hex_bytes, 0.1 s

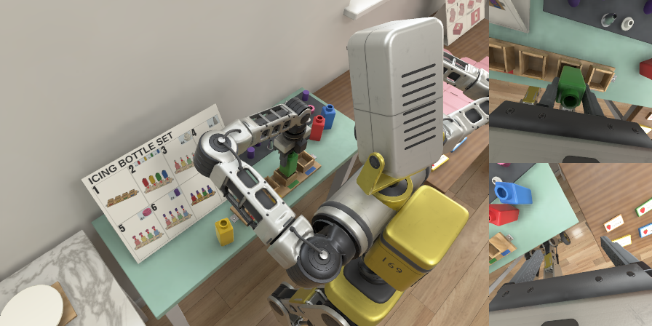R 473 769 853, 0 100 0, 91 0 42, 110. L 143 836 667, 1 100 3, 74 -3 67, 41. Base. Camera 947, 0 79 61, 100 0 0

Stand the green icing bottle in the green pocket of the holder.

80080080080080080000080C801814800800800B5A800800800
